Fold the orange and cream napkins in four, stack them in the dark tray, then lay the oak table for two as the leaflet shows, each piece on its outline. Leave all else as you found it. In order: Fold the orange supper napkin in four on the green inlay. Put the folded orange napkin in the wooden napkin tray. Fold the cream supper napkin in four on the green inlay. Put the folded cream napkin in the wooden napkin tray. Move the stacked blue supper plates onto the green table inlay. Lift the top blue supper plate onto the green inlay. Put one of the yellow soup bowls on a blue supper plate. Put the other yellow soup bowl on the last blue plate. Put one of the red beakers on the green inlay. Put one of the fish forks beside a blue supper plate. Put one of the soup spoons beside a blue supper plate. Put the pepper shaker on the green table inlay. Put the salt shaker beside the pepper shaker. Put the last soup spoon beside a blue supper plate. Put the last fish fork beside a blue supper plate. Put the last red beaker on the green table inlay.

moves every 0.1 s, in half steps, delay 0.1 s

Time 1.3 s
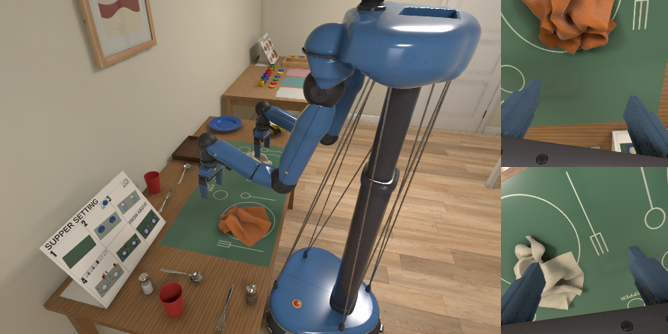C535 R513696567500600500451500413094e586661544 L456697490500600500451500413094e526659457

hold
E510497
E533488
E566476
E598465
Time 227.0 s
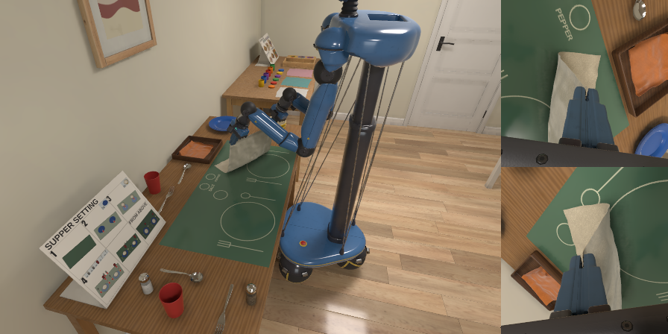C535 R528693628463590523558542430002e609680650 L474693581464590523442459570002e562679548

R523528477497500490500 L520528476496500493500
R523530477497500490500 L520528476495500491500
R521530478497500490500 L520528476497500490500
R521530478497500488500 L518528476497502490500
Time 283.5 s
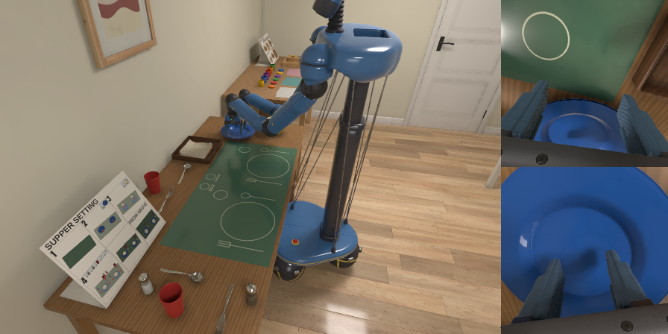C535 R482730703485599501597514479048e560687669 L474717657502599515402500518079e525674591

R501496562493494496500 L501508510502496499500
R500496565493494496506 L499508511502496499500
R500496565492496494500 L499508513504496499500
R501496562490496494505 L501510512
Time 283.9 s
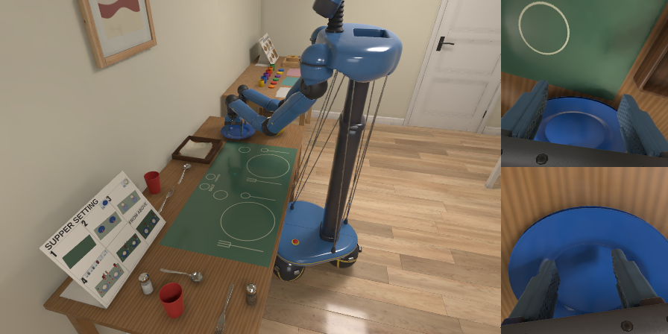C535 R482729717489599493598509482060e553681679 L474719660502599516401500515079e525674592

R502496558490494494500 L501512510502498501500
R500496552493494496506 L501512510502496501497
R502498543493494496500 L501514510504496499500
R502498535492494494505 L501514512
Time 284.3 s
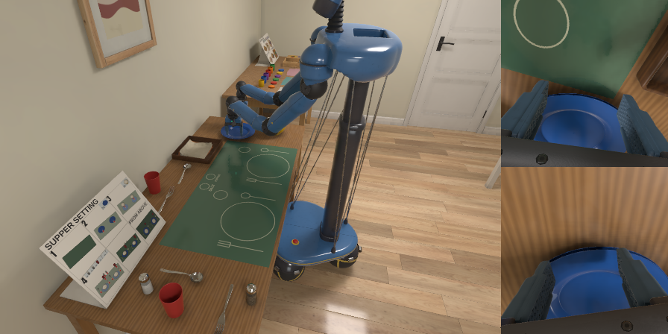C535 R481728732495599485599503487071e546672690 L474722663502598518401500512079e525673592

R500498523495496495500 L499516511502498499500
R501502512495496495500 L499522511502496499500
R502522499 L501532510
R500540492 L503542510
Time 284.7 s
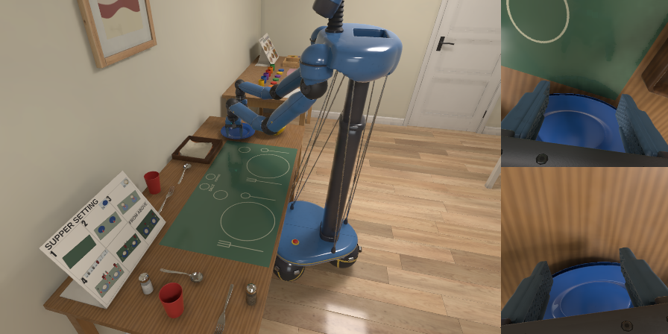C535 R482728737500598479600498491076e542664697 L474726665502598520400500510076e525673593

R500550485 L503548512
R498546486 L501544512
R499532488 L501532510
R498518492 L500518508
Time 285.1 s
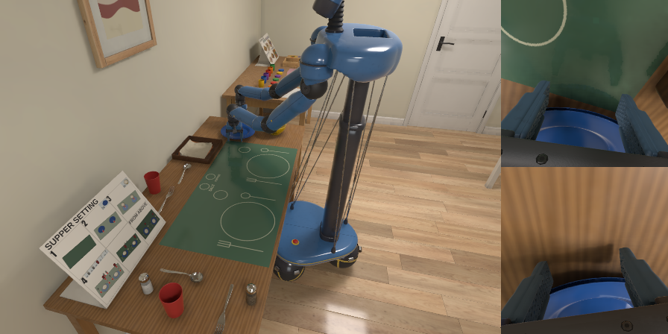C535 R482738735500598479600498491076e541663697 L474736668502598520400501509076e524671595

R501508496 L501506504
hold
hold
hold
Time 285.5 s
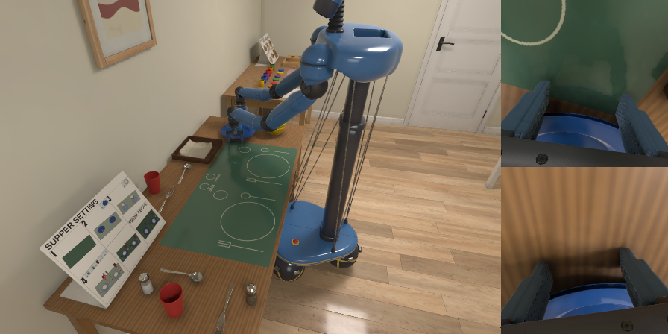C535 R481740734499598479600499491076e541664696 L474738669502598520400500509076e524670596

hold
hold
L498502501
hold
hold
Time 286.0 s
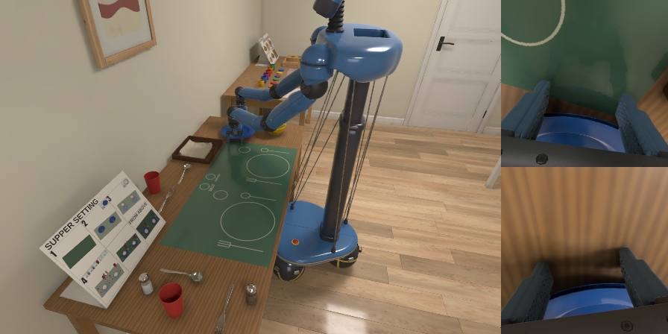C535 R481740734499598479600499491076e541664696 L474738669502598520400500509076e524670596

L498500501
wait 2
R500502494 L501502504
R497500490498500501500 L502502508
R497498490 L505502509
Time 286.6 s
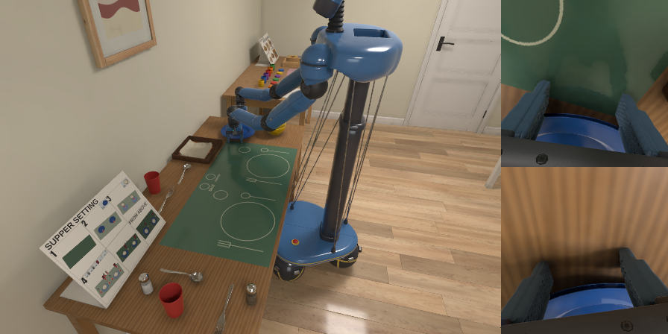C535 R481740734499598479600499490076e541664696 L474739669502598520400500509076e523669597

R498496492 L504500507
R498494494
L501500502
hold
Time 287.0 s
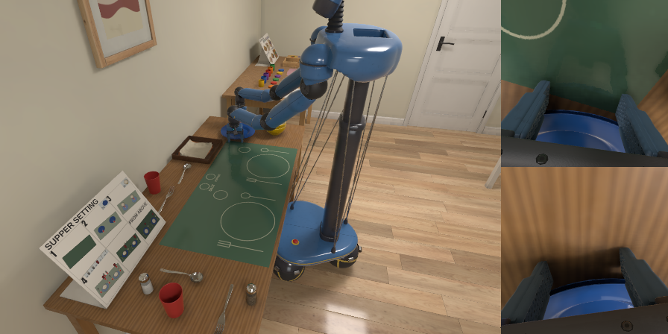C535 R481740732499598479600499490076e542666695 L475739671502598520400500509076e523669598

hold
L500498500501500502500
R501498496 L501498504
R500498492 L502498506
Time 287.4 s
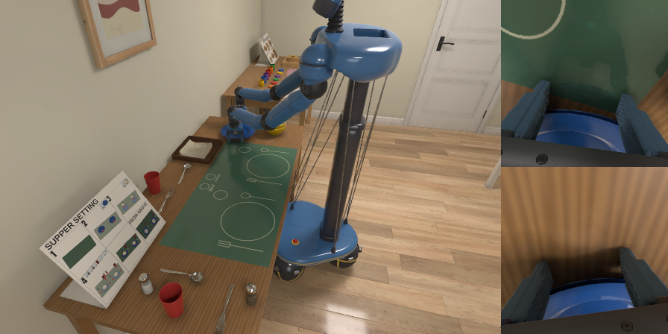C535 R481740732499598479600499491076e542665695 L475739671502598520400500509076e523669598

R499498490 L502498508502500499500
L503498510
R499498488
hold
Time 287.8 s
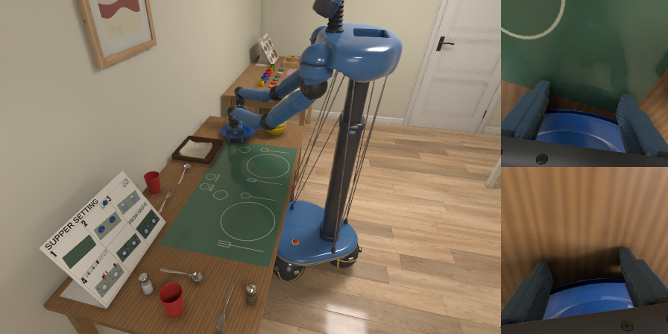C535 R481739732499598480600499490076e542666694 L474739671502598520400500510076e523668598

hold
hold
hold
L503498512
hold
hold
hold
L503498510
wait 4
R499498488 L503496512
R499496488 L503492512
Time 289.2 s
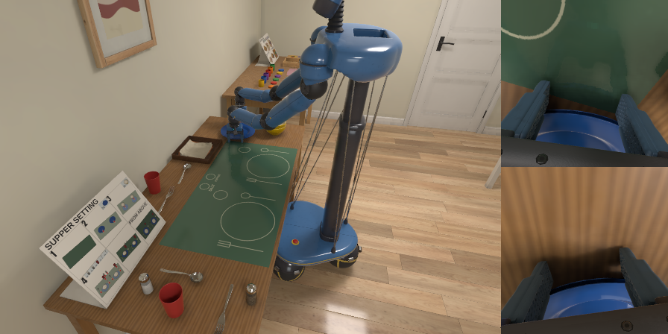C535 R481739732499598480600499490076e542666694 L474739671502598520400500510076e523668598

R499492488 L503486512
R501486487 L501482512
R501484487 L501478512
R501484487 L503476512
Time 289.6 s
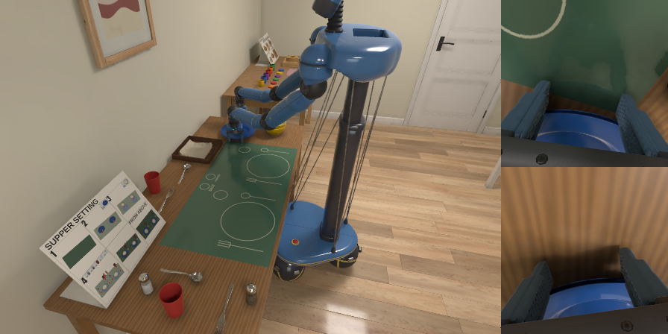C535 R481738732499598480600499490076e542667694 L474738671502598519400500510076e523668598

R499484488 L503478512
R499486488 L501478512
R499486488 L501478512
R499484488 L502478514
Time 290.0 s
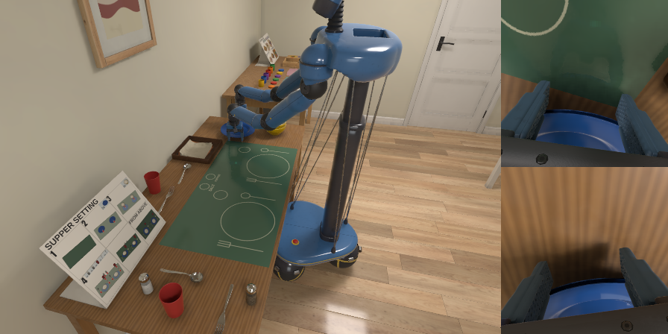C535 R481735732499598480600499490076e543667693 L475736671502598519400500510076e524669598

R499484488 L502478514
R499488488 L501478512
R498492486 L501482512
R498494486
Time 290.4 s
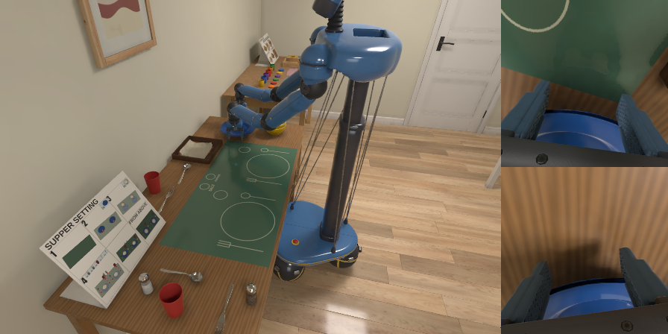C535 R481733732499598480600499490076e543668693 L475733671502598519400500510076e524669598

hold
R501496487
hold
hold
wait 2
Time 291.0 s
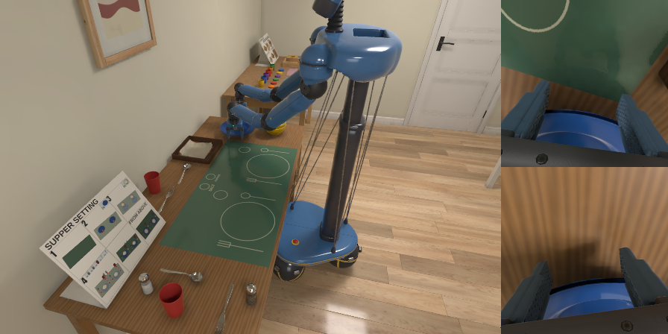C535 R481732732499598480600499490076e543668693 L475733671502598519400500510076e524669598

B499501500
B498503500
B498504500
B497505500
B496506500
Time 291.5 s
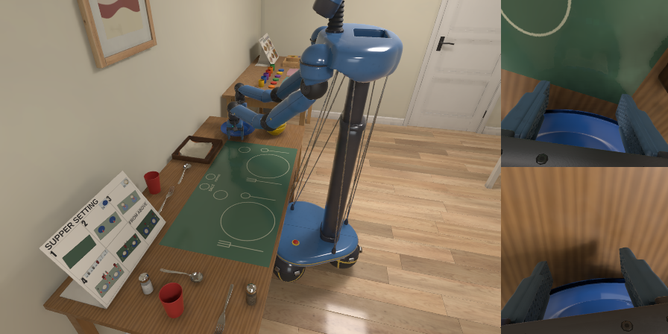C535 R481732731499598480600499490076e543668692 L475733669502598519400500510076e524669597

B495508500
B495508500
B495508500
B495508500
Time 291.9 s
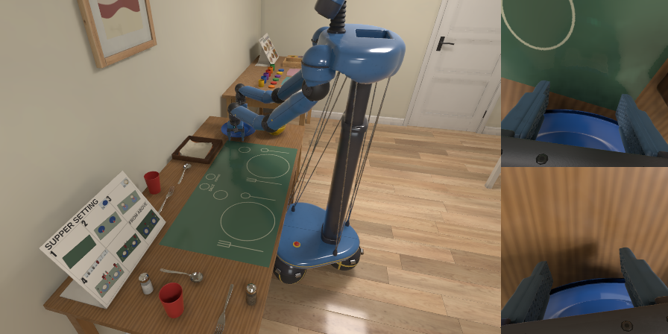C535 R482732727499598480600499490076e544668688 L476733666502598519400500510076e525669593

R499498488 B495509500
B495508500
B495508500
B496507500
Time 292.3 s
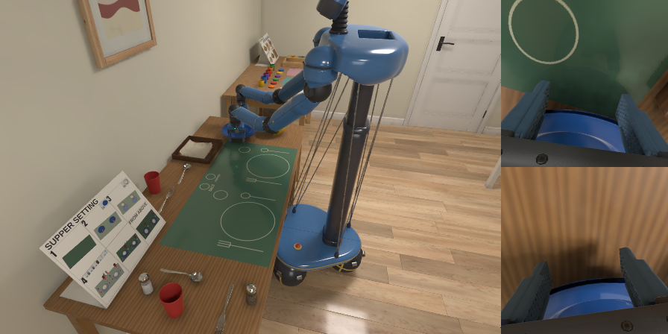C535 R484732723499598480600499490076e546668684 L477733661502598519400500510076e526669589

B496506500
B497505500
B497505500
B498504500
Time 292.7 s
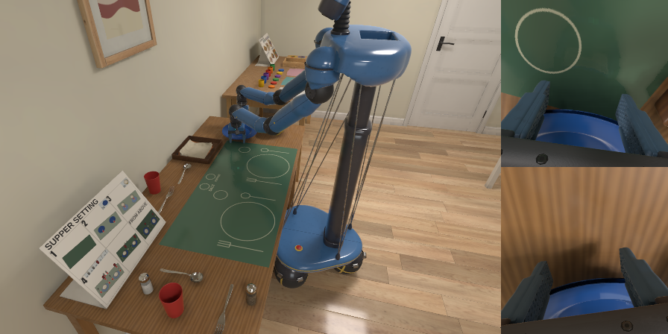C535 R484732720499598480600499490076e547668681 L478733658502598519400500510076e527669586

hold
hold
B499501500
B498502500
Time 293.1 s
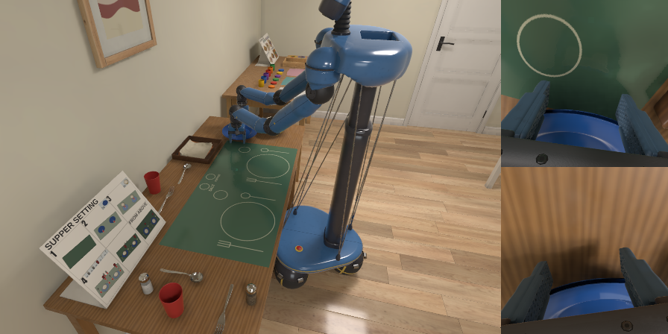C535 R485732719499598480600499490076e547668680 L478733657502598519400500510076e527669584

B498503500
B497505500
B496506500
B496507500
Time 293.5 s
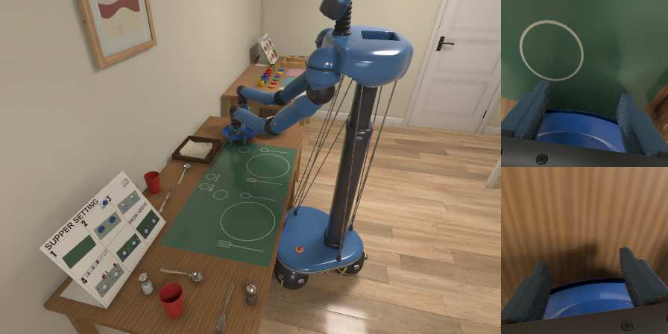C535 R485732717499598480600499490076e547668678 L479733656502598519400500510076e528669583

B496508500
B495508500
B495508500
B495508500
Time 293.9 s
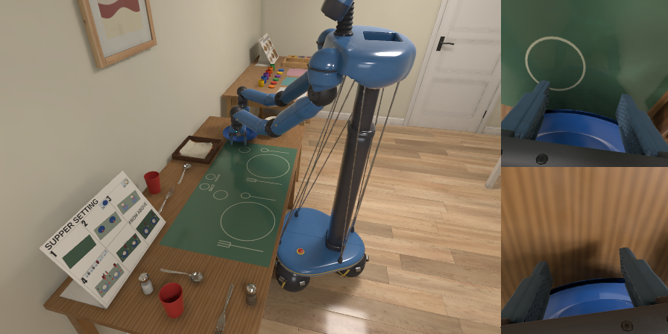C535 R486732713499598480600499490076e548668674 L480733652502598519400500510076e529669579

B495508500
B495508500
B495508500
B496507500
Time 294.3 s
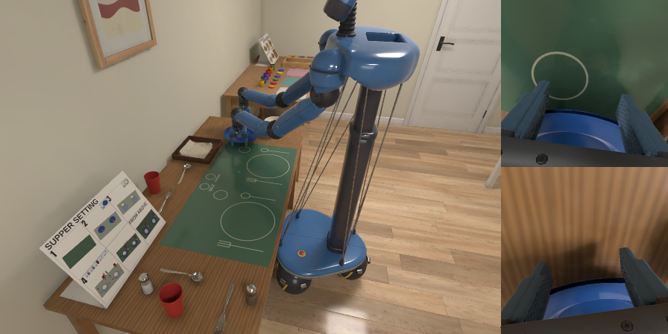C535 R487732709499598480600499490076e549668670 L481733647502598519400500510076e530669575

B497505500
B498504500
B498503500
hold
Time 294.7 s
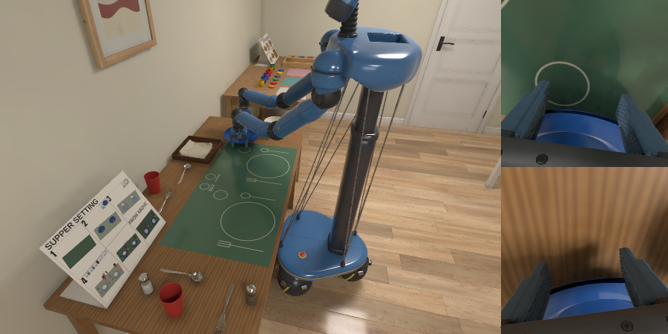C535 R488732706499598480600499490076e550668667 L482733645502598519400500510076e531669572

B499501500
hold
B499503500
B498504501
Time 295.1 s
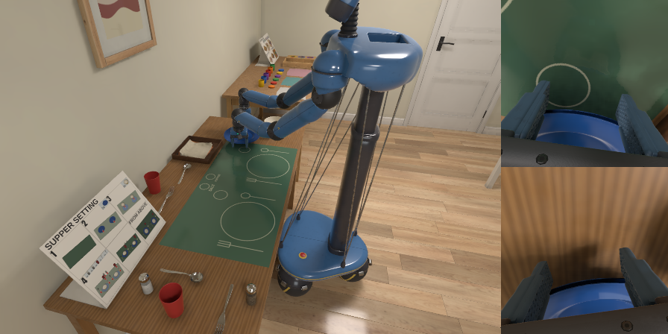C535 R488732706499598480600499490076e550668667 L482733644502598519400500510076e531669571

B497505500
B496506500
L504488513 B495507500
B495507500
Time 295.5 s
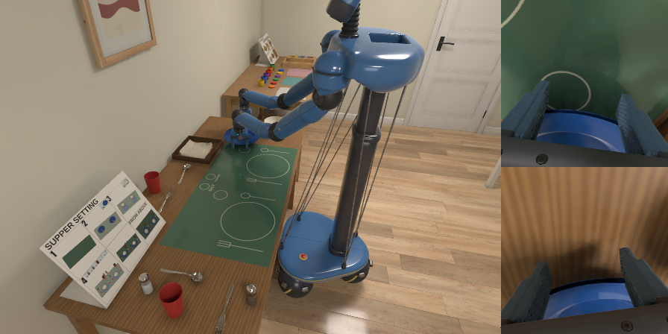C535 R489732703499598480600499490076e551668664 L483733641502598519400500510076e532669569

B495508500
B495509500
B495509500
B495508500
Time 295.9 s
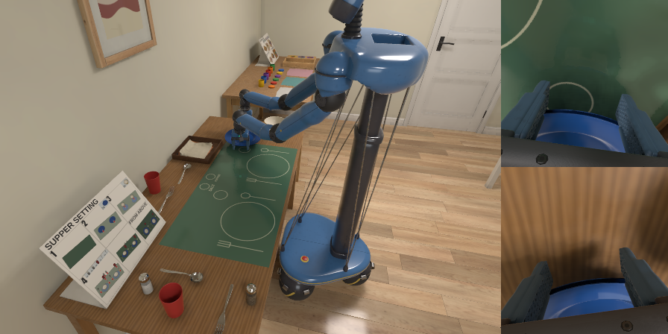C535 R490732699499598480600499490076e552668660 L484733637502598519400500510076e533669565

B495507500
B496507500
B496507500
B497506500
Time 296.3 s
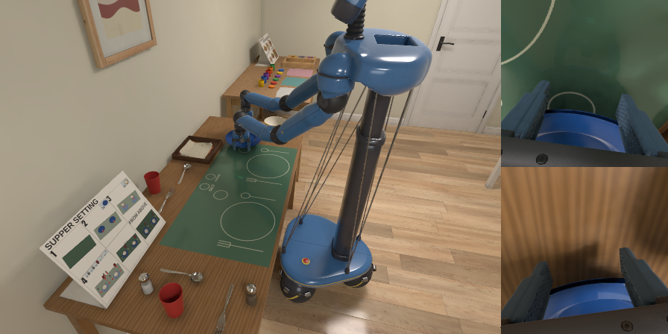C535 R491732695499598480600499490076e553668656 L485733634502598519400500510076e534669561

B498504500
B498503500
hold
hold
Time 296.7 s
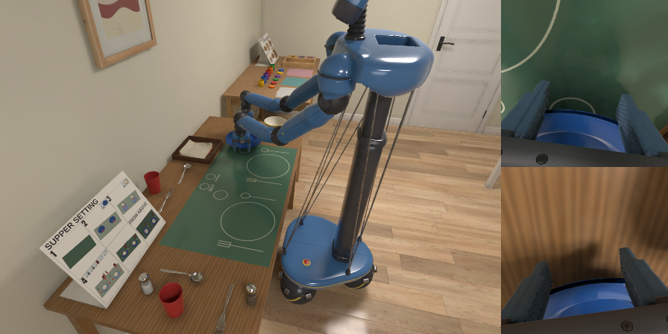C535 R492732693499598480600499490076e554668654 L485733631502598519400500510076e535669559

B500501500
B499503500
B497504500
B496505500
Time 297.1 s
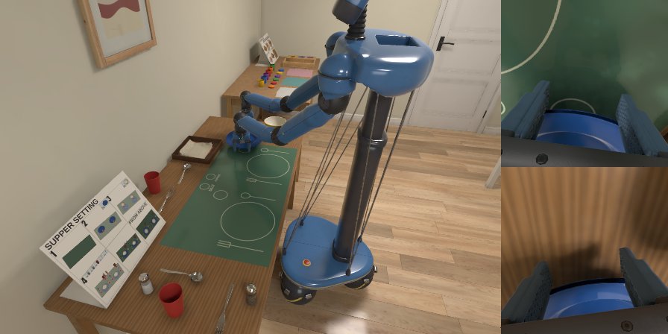C535 R492732692499598480600499490076e554668653 L486733631502598519400500510076e535669558

B496506500
B496507500
B496508500
B495508500
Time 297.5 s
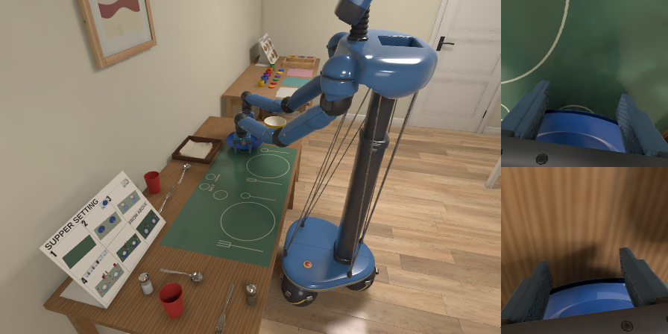C535 R493732689499598480600499490076e555668650 L487733627502598519400500510076e536669555

B495508500
B495508501
B495508500
B495508500
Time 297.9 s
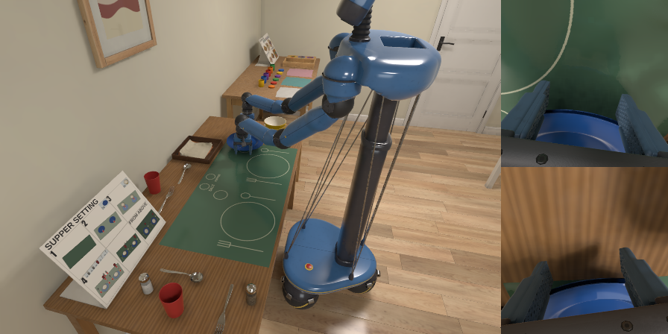C535 R494732685499598480600499491076e556668646 L488733624502598519400500509076e537669551

B496507500
B496506500
B496505500
B497504500
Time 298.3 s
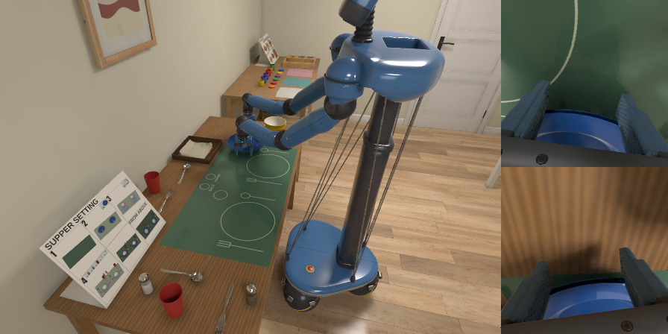C535 R495732681499598480600499491076e557668643 L489733620502598519400500509076e538669547

B499503500
hold
hold
B499502500
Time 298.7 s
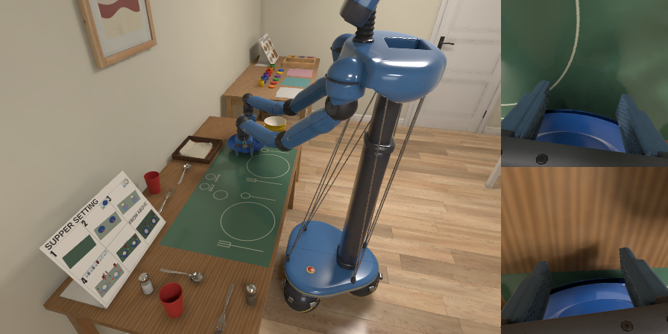C535 R495732680499598480600499491076e557668641 L489733619502598519400500509076e538669546

B498503500
B497504500
B496505500
B496507500
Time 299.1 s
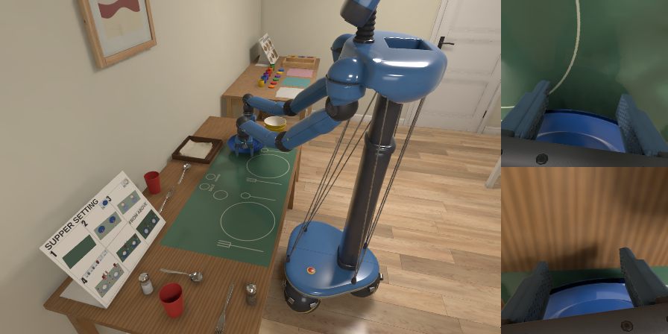C535 R496732679499598480600499491076e558668640 L490733617502598519400500509076e539669544

B496507500
B496508500
B495508500
B495508500
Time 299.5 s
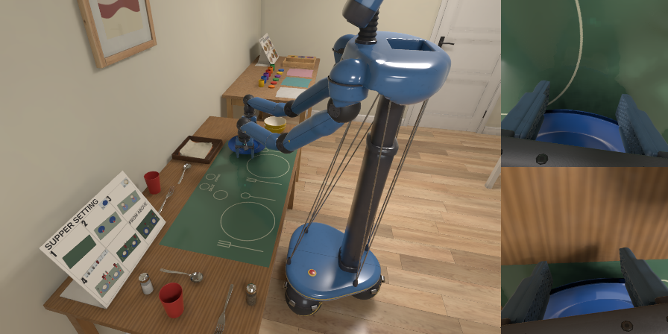C535 R497732675499598480600499491076e559668636 L490733613502598519400500509076e540669541

B495508500
B495508500
B495508500
B496507500
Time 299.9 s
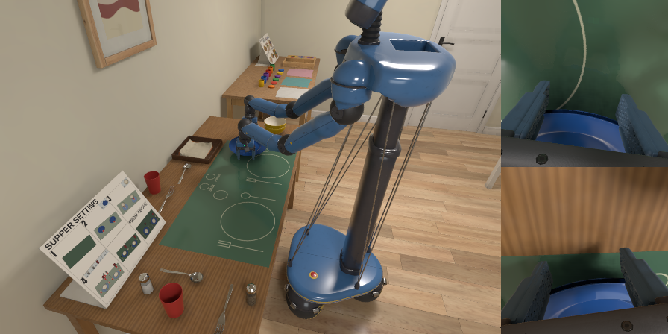C535 R498732671499598480600499491076e560668632 L492733609502598519400500509076e541669537

B496506500
B497505500
B498504500
hold
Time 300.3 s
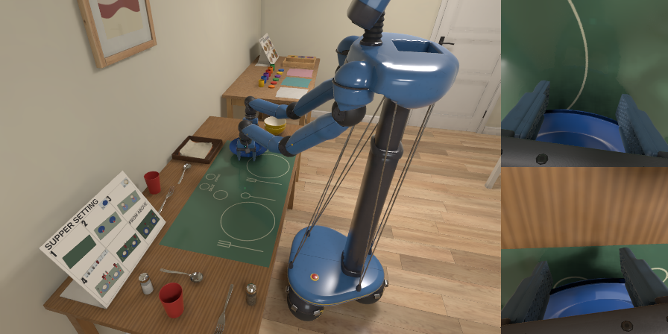C535 R499732668499598480600499491076e561668629 L492733606502598519400500509076e542669533

B499501500
B498502500
B497504500
B497505500
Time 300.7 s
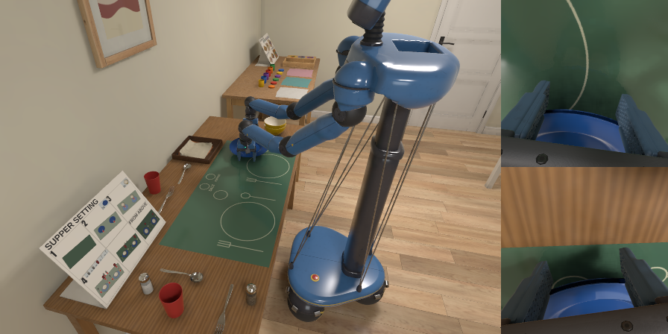C535 R499732667499598480600499491076e561668628 L493733605502598519400500509076e542669532

hold
hold
hold
hold
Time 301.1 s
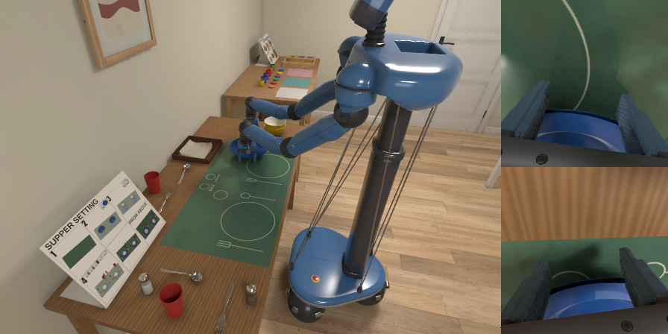C535 R499732665499598480600499491076e562668626 L493733604502598519400500509076e542669531

hold
hold
hold
hold
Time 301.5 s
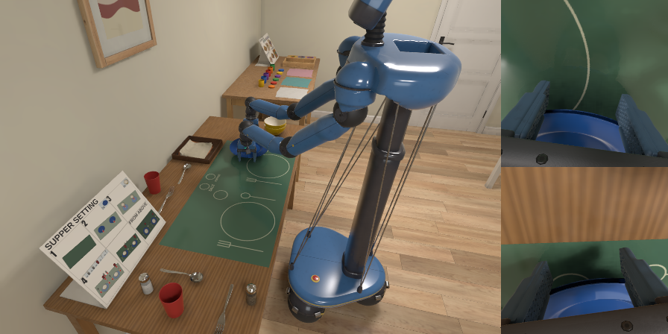C535 R499732666499598480600499491076e562668626 L493733604502598519400500509076e542669531

hold
hold
hold
hold
